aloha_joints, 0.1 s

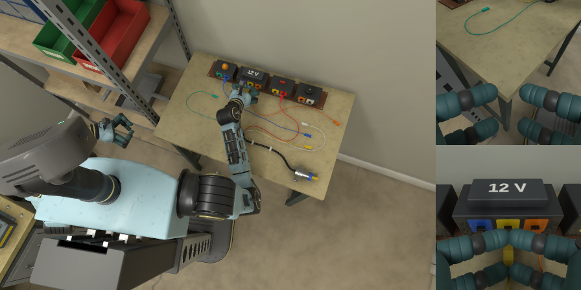R joints -2 15 -13 111 -20 -57 129, 560 -263 46, 82 -23 -52, -26 -97 1, 0, tips 19 -6 109, 19 7 109, -19 8 109, -19 -8 109. L joints -34 16 19 141 73 -81 31, 319 165 92, 35 -74 -57, -91 -42 0, 17, tips 19 17 109, 19 -17 109, -19 -17 109, -19 17 109. Torso joints 686. Base. Camera 17 -329 983, 29 16 -94, 13 -98 -13
[-0.597, 0.287, 0.333, 2.455, 1.281, -1.416, 0.537, 0.15, 0.019, 0.017, 0.109, 0.019, -0.017, 0.109, -0.019, -0.017, 0.109, -0.019, 0.017, 0.109, -0.029, 0.262, -0.234, 1.939, -0.342, -0.993, 2.256, 0.00, 0.019, -0.006, 0.109, 0.019, 0.007, 0.109, -0.019, 0.008, 0.109, -0.019, -0.008, 0.109, 0.686, 0.000, 0.000, 0.000]

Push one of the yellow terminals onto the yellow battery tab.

[-0.597, 0.287, 0.333, 2.455, 1.281, -1.416, 0.537, 0.16, 0.019, 0.017, 0.109, 0.019, -0.017, 0.109, -0.019, -0.017, 0.109, -0.019, 0.017, 0.109, -0.021, 0.254, -0.235, 1.929, -0.352, -0.997, 2.261, 0.00, 0.019, -0.005, 0.107, 0.019, 0.005, 0.107, -0.019, 0.006, 0.107, -0.019, -0.006, 0.107, 0.686, 0.000, 0.000, 0.000]
